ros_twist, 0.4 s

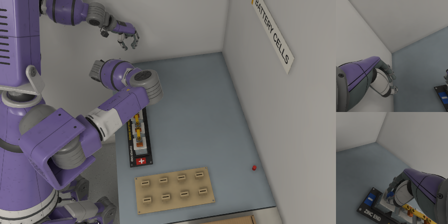R 472 9 106, 1 -1 -100, 75 -66 1, 14, tips 15 33 125, 25 61 126, 6 62 125, -10 42 57. L 594 123 243, 0 0 -100, -91 42 0, 18, tips 15 -30 124, 23 -63 125, 6 -63 126, -10 -40 66. Base. Camera -60 -689 1179, 42 39 -82, 64 -77 -4

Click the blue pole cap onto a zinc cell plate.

right_twist: {linear: {x: 0.000, y: 0.000, z: 0.005}, angular: {x: 0.00, y: 0.00, z: 0.00}}
right_gripper: {position: 0.022}
right_thumb: {thumb_x: 0.000, thumb_y: -0.004, thumb_z: 0.000}
right_index: {index_x: -0.002, index_y: 0.003, index_z: -0.003}
right_middle: {middle_x: 0.000, middle_y: -0.002, middle_z: 0.000}
right_ring: {ring_x: 0.000, ring_y: -0.004, ring_z: 0.017}
left_twist: {linear: {x: 0.000, y: 0.000, z: 0.000}, angular: {x: 0.00, y: 0.00, z: 0.00}}
left_gripper: {position: 0.018}
left_thumb: {thumb_x: 0.000, thumb_y: 0.000, thumb_z: 0.000}
left_index: {index_x: 0.000, index_y: 0.000, index_z: 0.000}
left_middle: {middle_x: 0.000, middle_y: 0.000, middle_z: 0.000}
left_ring: {ring_x: 0.000, ring_y: 0.000, ring_z: 0.000}
cmd_vel: {linear: {x: 0.000, y: 0.000}, angular: {z: 0.000}}
